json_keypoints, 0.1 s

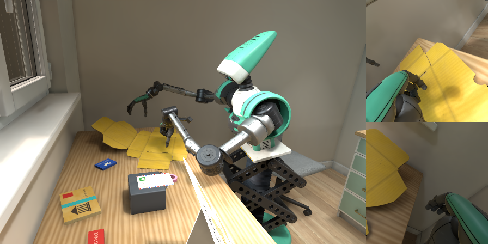R 648 -361 91, 14 9 -99, 99 5 15, 85, tips 15 -4 125, 21 92 126, 4 98 125, -13 98 122, -28 98 106. L 467 -87 17, 12 -2 -99, 11 99 -1, 51, tips 14 -1 124, 15 -90 126, 6 -44 73, -10 -41 65, -21 -40 59. Base. Camera 537 1041 495, -12 -94 -31, -99 11 5
{"right": {"points": [631.2, -372.4, 209.5, 596.6, -363.5, 83.6, 699.9, -358.7, 99.0], "thumb": [15.4, -4.3, 124.7], "index": [20.6, 92.4, 125.7], "middle": [3.7, 98.0, 125.5], "ring": [-12.8, 97.7, 121.9], "little": [-27.8, 97.7, 105.7]}, "left": {"points": [452.1, -84.1, 135.8, 470.8, -51.6, 16.4, 462.7, -122.1, 17.0], "thumb": [13.5, -1.0, 124.1], "index": [14.6, -90.0, 125.5], "middle": [6.2, -43.9, 73.4], "ring": [-9.5, -40.6, 64.6], "little": [-21.3, -39.6, 58.9]}, "base": [0.0, 0.0, 0.000]}

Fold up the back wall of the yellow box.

{"right": {"points": [647.9, -381.1, 207.0, 611.4, -353.6, 88.2, 696.5, -356.7, 91.9], "thumb": [15.4, 6.7, 124.8], "index": [20.6, 82.4, 125.7], "middle": [3.7, 86.0, 125.5], "ring": [-12.8, 86.7, 121.9], "little": [-27.8, 90.7, 108.7]}, "left": {"points": [455.5, -83.0, 119.7, 472.5, -51.4, 0.2, 464.8, -118.9, 0.6], "thumb": [15.5, -3.8, 123.9], "index": [15.5, -89.9, 125.9], "middle": [6.2, -43.9, 73.5], "ring": [-9.5, -40.6, 63.7], "little": [-21.1, -39.6, 59.1]}}
